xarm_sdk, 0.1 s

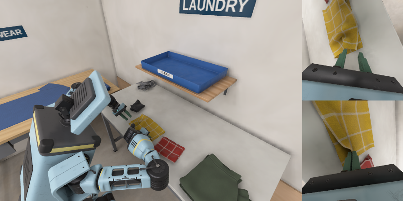R 528 -124 24, 67 10 -74, 74 -6 67, 2. L 513 135 47, 40 -51 -76, -65 43 -63, 35. Base. Camera 156 -708 860, 47 66 -59, 79 -61 -6
right.set_servo_cartesian([528.3, -124.3, 24.3, 138.0, -6.3, 91.4])
right.set_gripper_position(15)
left.set_servo_cartesian([513.4, 135.5, 46.8, -140.5, -9.0, -131.1])
left.set_gripper_position(270)
base.move(0.0, 0.0, 0.0)

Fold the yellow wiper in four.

right.set_servo_cartesian([528.4, -124.2, 24.4, 138.0, -6.3, 91.4])
right.set_gripper_position(0)
left.set_servo_cartesian([516.8, 134.7, 43.7, -139.8, -5.9, -138.7])
base.move(0.0, 0.1, 0.0)
